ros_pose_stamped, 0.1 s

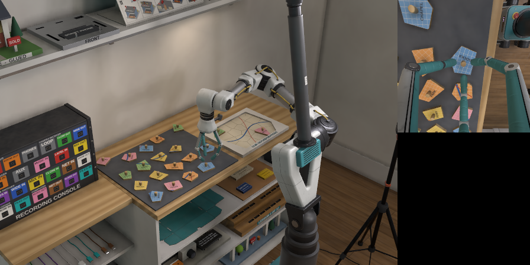R 458 112 67, 0 0 -100, -86 50 0, 34, tips 0 -23 200, 20 11 199, -20 12 200. Base. Camera -782 1449 1332, 59 -61 -53, -72 -69 0
pose: {position: {x: 0.4578, y: 0.1120, z: 0.0666}, orientation: {x: 0.498, y: -0.867, z: 0.001, w: 0.003}}
gripper: {position: 0.0335}
thumb: {thumb_x: 0.0000, thumb_y: -0.0233, thumb_z: 0.1996}
index: {index_x: 0.0201, index_y: 0.0114, index_z: 0.1993}
middle: {middle_x: -0.0198, middle_y: 0.0119, middle_z: 0.1997}
base: {forward: 0.0000, left: 0.0000, turn_left: 0.000}

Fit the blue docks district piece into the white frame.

pose: {position: {x: 0.4581, y: 0.1151, z: 0.0654}, orientation: {x: 0.498, y: -0.867, z: -0.001, w: 0.000}}
gripper: {position: 0.0338}
thumb: {thumb_x: 0.0000, thumb_y: -0.0227, thumb_z: 0.1997}
index: {index_x: 0.0196, index_y: 0.0118, index_z: 0.1998}
middle: {middle_x: -0.0202, middle_y: 0.0120, middle_z: 0.1997}
